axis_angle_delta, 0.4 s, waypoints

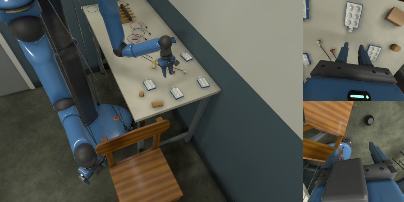R 494 -404 59, 0 0 -100, 0 -100 0, 94. L 453 289 111, 18 3 -98, -46 -88 -11, 32. Base. Camera 825 -522 1000, -30 52 -80, 83 56 6

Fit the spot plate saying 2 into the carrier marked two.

done
